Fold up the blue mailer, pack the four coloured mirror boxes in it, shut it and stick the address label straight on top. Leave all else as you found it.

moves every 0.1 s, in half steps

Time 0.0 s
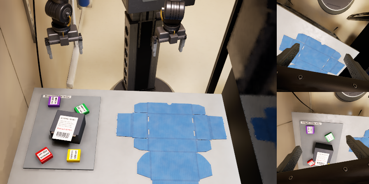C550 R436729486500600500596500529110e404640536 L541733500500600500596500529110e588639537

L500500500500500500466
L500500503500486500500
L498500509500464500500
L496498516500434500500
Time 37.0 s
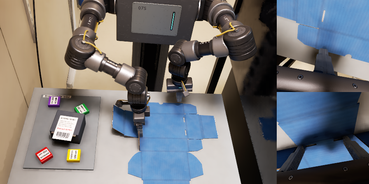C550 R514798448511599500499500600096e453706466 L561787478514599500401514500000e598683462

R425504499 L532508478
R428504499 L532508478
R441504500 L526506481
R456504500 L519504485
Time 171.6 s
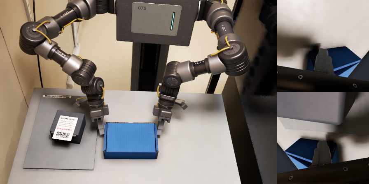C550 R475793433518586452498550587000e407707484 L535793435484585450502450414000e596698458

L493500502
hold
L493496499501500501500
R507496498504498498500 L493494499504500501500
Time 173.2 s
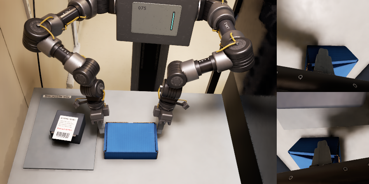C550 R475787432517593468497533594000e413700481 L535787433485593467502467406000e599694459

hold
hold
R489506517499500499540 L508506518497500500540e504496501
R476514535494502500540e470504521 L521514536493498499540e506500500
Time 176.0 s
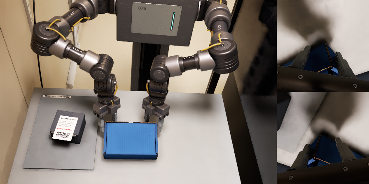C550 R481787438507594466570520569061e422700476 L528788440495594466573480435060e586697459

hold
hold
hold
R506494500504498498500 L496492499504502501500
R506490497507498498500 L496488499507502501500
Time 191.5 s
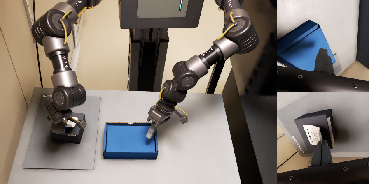C550 R438766425491593535487534407000e436670455 L522769416463585462448447433000e595674462

R501424520
R502428513
R513442507
R533462500e524468500
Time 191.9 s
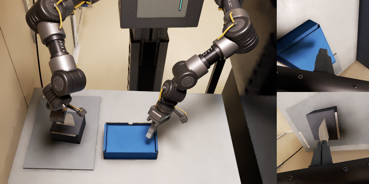C550 R439751428491593535487533407000e432660459 L522769416463585462448447433000e595674462

R551482498503510500500e532484494
R557492498503528500500e524502492
R556496495500554500500e503508497
R555500496500580500500e479510505
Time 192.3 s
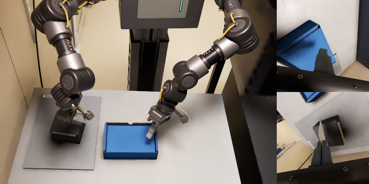C550 R450749427499593536464534413000e437659458 L522769416463585462448447433000e595675462

R552502497500596500500e452520513
R554502495500602497500e431530521
R555502496500604497500
R556502495500602500500
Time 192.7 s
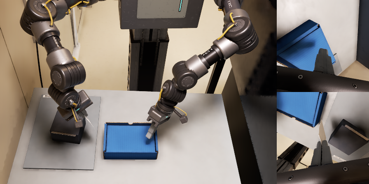C550 R461750426523593529417534456000e425664461 L522769416463585462448447433000e595675462

R556502495500602500500
R558502493499602499500
R556502495499604499500
R556502495499604499500e454530529
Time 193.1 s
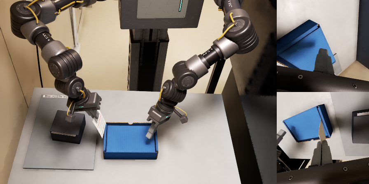C550 R472750425535593507408533520000e412672468 L522769416463585462448447433000e595675462

R556504495499604499500
R558504493500602497500
R558504493501602499500
R558504493501602499500
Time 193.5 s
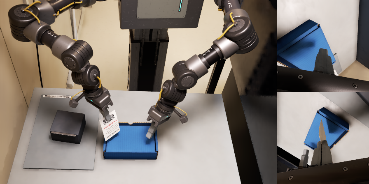C550 R483751424531593482442534574000e410677469 L522769416463585462448447433000e595675462

R556506495500602500500e561498458
R558506496500602500500e583486449
R564506505480582498500
R579504521445546495500e614480447
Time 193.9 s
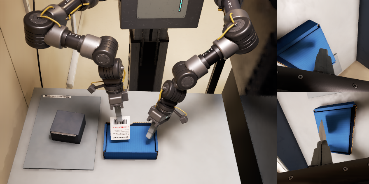C550 R495753424515590459495542591000e424676460 L522769416463585462448447433000e595675462

R576508530428516496500e630476451
R551522525433502496500e641484456
R523528513455498496500e616498468
R507518504477498498500
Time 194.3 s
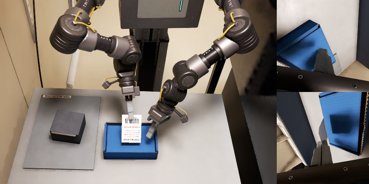C550 R505757428516567427498574568000e449673451 L522769416463585462448447433000e595675462

hold
hold
R497500500 L499498501
hold
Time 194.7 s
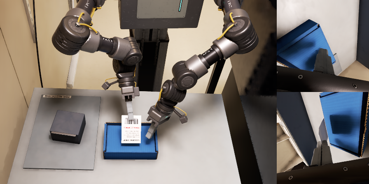C550 R504757428516566427498574567000e452673451 L522769416463585462448447433000e595675462

hold
hold
hold
R500500500
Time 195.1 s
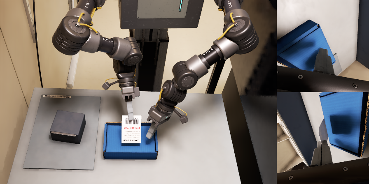C550 R504757428516566427498574567000e452673451 L522769416463585462448447433000e595675462

R500500500
hold
hold
R501518487
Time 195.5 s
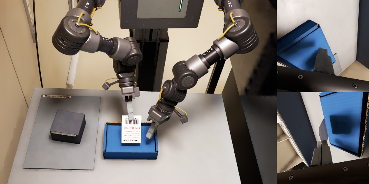C550 R504757428516566427498574567000e452673451 L522769416463585462448447433000e595675462

R500532476
R501532479
R500522492503500500500 L496500499
R500518511 L480504495
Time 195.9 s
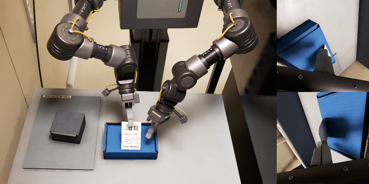C550 R504763424515567427498574568000e446680451 L521769415463585462448447433000e595675462

R501522523506500500500 L463510493
R500530527506500500500 L450514492
R497534524506500500500 L447518489499500501500e463540501
R498538520506500500500 L447522489e460544502
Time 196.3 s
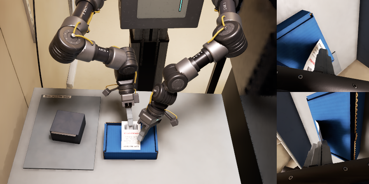C550 R504768429515569429498572570000e447684451 L513771414463585462448447433000e587679462

R501536514506500500500e500518500 L452526493e461548504
R502534510506500500500e493520502 L455528496e459548509
R502528507504500501500e490526502 L460530499e462546506
R500524506504500501500e489526503 L475532501
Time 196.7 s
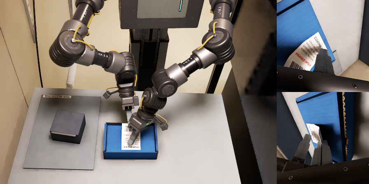C550 R504775431515572432498569573000e446689451 L503778413463585462448447433000e580689463

R499516501503500500500e492512503 L489526500
L499522501
R500504500 L503516500
hold
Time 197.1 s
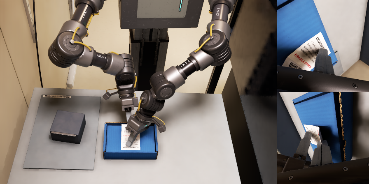C550 R504777431515572433498568573000e445690452 L502781413462584461448446434000e578692464

L503510500
hold
hold
R501500501500500500514
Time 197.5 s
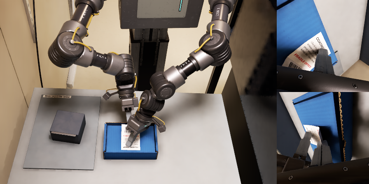C550 R504777431515572433498568573000e445691452 L502781413462584461448446434000e578692464

R501500501500500500511
hold
hold
R499494501
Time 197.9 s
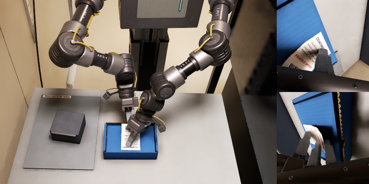C550 R504777431515572433498568573011e446691452 L502781413462584461448446434000e578692464

R498486509
R495474520
R494462530
R481458526505492507500 L503506500
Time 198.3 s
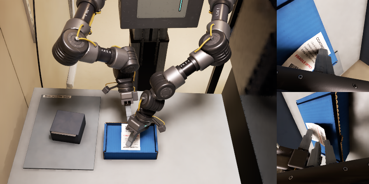C550 R503771436516573433498568573011e450687451 L502781413462584461448446434000e578692464

R462460511509476519500 L504500501
R445462498512462528500 L503492503
R433462490515452531500 L499488516
R423462486518444536500 L496488537
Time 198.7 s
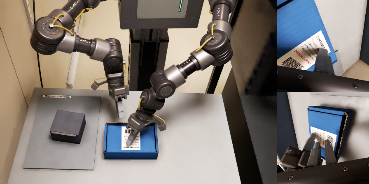C550 R492764435517581444466558574011e431679456 L502779415463584461448447433000e579691464

R416460479519438542500e386450564 L499496551
R413462474520434543500 L502508542
R411464467520432546500 L502518527
R409470463522434547500 L500520511
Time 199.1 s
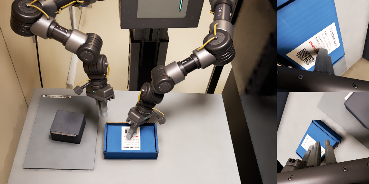C550 R475757430511592463423532555011e412670468 L503781422463584461448446433000e581691463

R414476464520440543500 L500514503
R429482470517452535500
R453488481511468524500
R478494488505484513500
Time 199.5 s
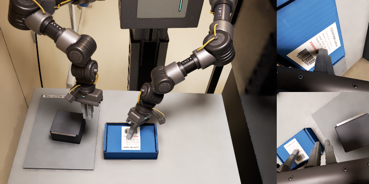C550 R463753425501597474406510533011e412665469 L503781422463584461448446433000e581692463

L500504503
L499494504
R500502500500500500500 L498488517
L497486538e501482499
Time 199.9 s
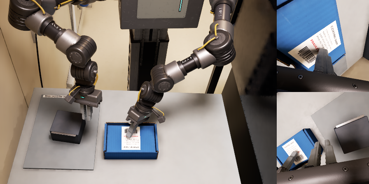C550 R462753425500597475405508531011e412664469 L502780423463584461448447433000e581691463

L499494551
L499508545
L500518527
L500520511
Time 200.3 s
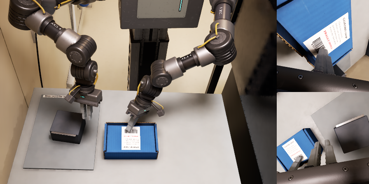C550 R462753425500597475405508531011e412664469 L502781432463584461448446433000e582690463

L500514503
R500500500
hold
hold
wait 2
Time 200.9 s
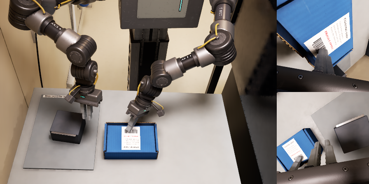C550 R462753425500597475405508531011e412664469 L502781432463584461449446434000e582691463

R500500500500500500529 L501498501503500500540
L504482501
L527450498
L549422494e551430492
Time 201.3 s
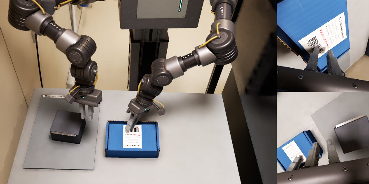C550 R462753425500597475405508531027e412664469 L504778432463585462448447433028e584688463

L566404490
R503498500 L566404493
L555420494
L539442493
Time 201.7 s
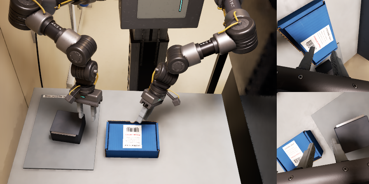C550 R462753425500597475405508531040e412664469 L516760430463584461449446433040e597673462

L522470496
hold
hold
hold
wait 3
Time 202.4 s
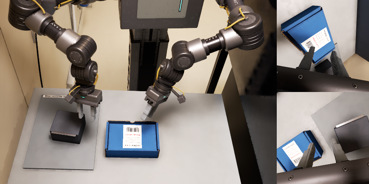C550 R462753425500597475405508531040e412664469 L519756430463584462448447433040e600670463

hold
hold
L500498500
hold
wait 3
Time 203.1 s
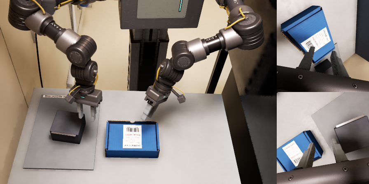C550 R462753425500597475405508531040e412664469 L519756430463584462448447433040e600670463

hold
hold
hold
hold
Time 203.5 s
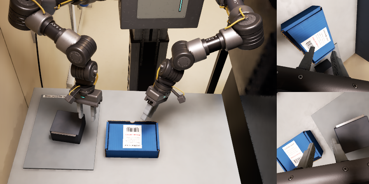C550 R462753425500597475405508531040e412664469 L519756430463584462448447433040e600670463

done
